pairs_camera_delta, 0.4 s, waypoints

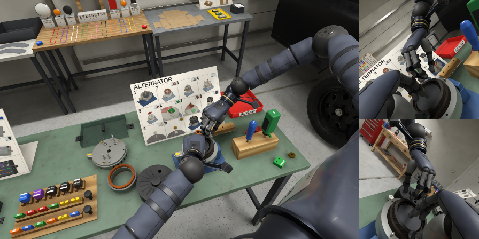R 123 54 847, -25 83 51, -74 18 -65, 26, tips 15 26 124, 24 67 125, 6 67 125, -10 40 66, -22 39 60. L 74 119 790, 9 38 92, -10 92 -37, 26, tips 14 -26 124, 24 -67 125, 6 -67 125, -10 -40 66, -21 -39 60. Base. Camera 804, -4 -70 -71

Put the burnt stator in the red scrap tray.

R: position x=+0 y=+23 z=+23 rotation rx=+0.1 ry=+0.4 rz=+0.4 grip=+1 thumb thumb_x=+0 thumb_y=+0 thumb_z=+0 index index_x=-1 index_y=+0 index_z=+0 middle middle_x=+0 middle_y=+1 middle_z=-1 ring ring_x=+0 ring_y=+0 ring_z=+0 little little_x=+0 little_y=+0 little_z=+0 | L: position x=+0 y=+20 z=+22 rotation rx=+0.1 ry=+0.3 rz=+0.4 grip=+1 thumb thumb_x=+0 thumb_y=+0 thumb_z=+0 index index_x=+0 index_y=+0 index_z=+0 middle middle_x=+0 middle_y=+0 middle_z=+0 ring ring_x=+0 ring_y=+0 ring_z=+0 little little_x=+0 little_y=+0 little_z=+0 | base forward=+0 left=+0 turn_left=+0.0
